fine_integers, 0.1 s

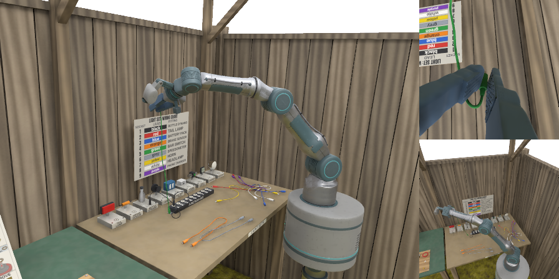R 673 453 1423, 84 -14 -52, 34 89 31, 10. Base. Camera -196 1503 1619, 48 -85 -23, -87 -50 5
67256,45309,142289,5629,20451,1189,962,0,0,0

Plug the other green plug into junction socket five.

67298,45869,141423,5630,20457,1423,564,-7,5,2
